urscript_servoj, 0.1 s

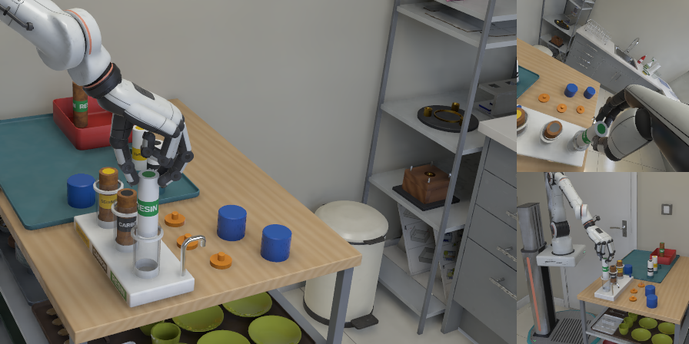R joints 48 -2 124 20 29 -48, 452 -342 237, 0 0 -100, 87 -49 0, 29, tips 23 42 177, 34 93 178, 9 92 178, -14 60 80, -31 59 73. Torso joints 556. Base. Camera -385 -1318 915, 67 58 -46, 68 -73 8
servoj([0.8379, -0.0366, 2.1626, 0.3439, 0.5045, -0.8307])
rq_move(201)
set_thumb([0.023, 0.042, 0.177])
set_index([0.034, 0.093, 0.178])
set_middle([0.009, 0.092, 0.178])
set_ring([-0.014, 0.060, 0.080])
set_little([-0.031, 0.059, 0.073])
set_torso([0.556])
set_base([0.000, 0.000, 0.0000])

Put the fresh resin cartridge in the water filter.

servoj([0.8390, 0.0152, 2.2047, 0.4870, 0.4069, -0.9323])
rq_move(229)
set_thumb([0.023, 0.053, 0.174])
set_index([0.032, 0.088, 0.177])
set_middle([0.009, 0.086, 0.176])
set_ring([-0.014, 0.061, 0.079])
set_little([-0.030, 0.059, 0.073])
set_base([0.000, 0.000, -0.0002])
